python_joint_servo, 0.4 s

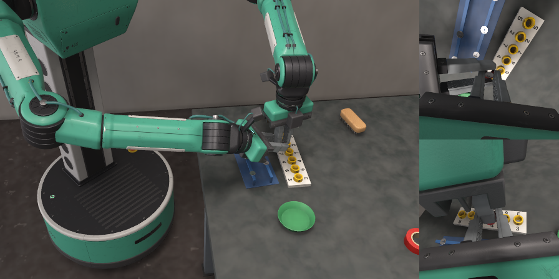R joints 76 15 -91 66 -57 24 -49, 756 120 99, 30 85 -43, 94 -34 -2, 23. L joints 93 16 -102 57 99 -83 17, 758 124 110, -1 0 -100, 38 93 -1, 14. Torso joints 641. Camera 1218 -604 889, -51 52 -68, 70 71 2
right.servo_j([1.328, 0.261, -1.583, 1.157, -0.986, 0.415, -0.847])
right.gripper.move(0.023)
left.servo_j([1.624, 0.286, -1.776, 0.994, 1.722, -1.440, 0.305])
left.gripper.move(0.014)
torso.move(0.641)

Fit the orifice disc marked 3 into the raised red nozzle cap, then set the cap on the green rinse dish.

right.gripper.move(0.021)
left.servo_j([1.625, 0.286, -1.774, 0.994, 1.723, -1.443, 0.304])
left.gripper.move(0.029)
